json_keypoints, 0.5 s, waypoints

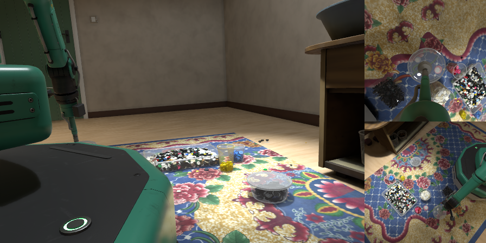R 444 397 154, 18 19 -96, 94 24 23, 0. Camera -2 -359 350, 81 57 -15, 57 -82 -7
{"arm": {"points": [422.0, 373.5, 270.2, 434.3, 394.3, 152.2, 453.2, 399.1, 156.7]}}

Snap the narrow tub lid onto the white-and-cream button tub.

{"arm": {"points": [515.5, 271.6, 291.9, 520.2, 281.5, 172.0, 540.1, 281.5, 174.5]}}
